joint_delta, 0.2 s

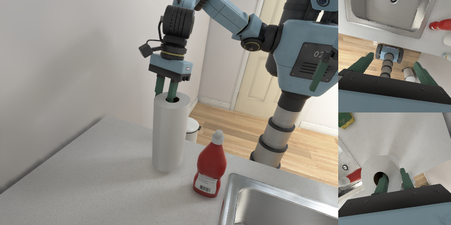R joints -44 134 28 82 119 -63 32, 527 -433 240, 19 -6 -98, -29 -96 0, 32. L joints 112 10 -88 83 111 -98 75, 422 -11 328, 0 0 -100, 0 -100 0, 110. Torso joints 376. Camera 982 -241 506, -79 -30 -53, -39 92 6

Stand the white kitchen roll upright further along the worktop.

R500485488470500490505496 L500500500500500500501500
